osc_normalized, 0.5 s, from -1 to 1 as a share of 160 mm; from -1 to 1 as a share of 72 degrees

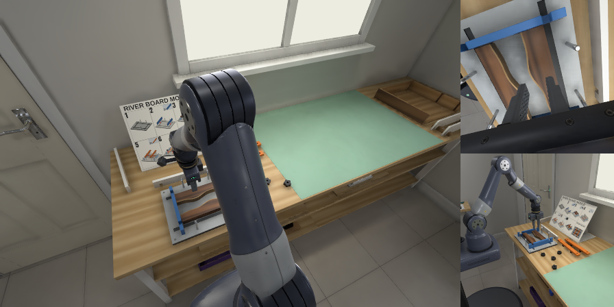R 503 47 883, 0 0 -100, 100 -4 0, 28. Base. Camera 15 119 1524, 64 -30 -71, -42 -91 0

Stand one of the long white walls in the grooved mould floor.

[0.571, 0.385, -0.031, 0.008, 0.001, -0.012, 0.53, 0.000, 0.000, 0.000]
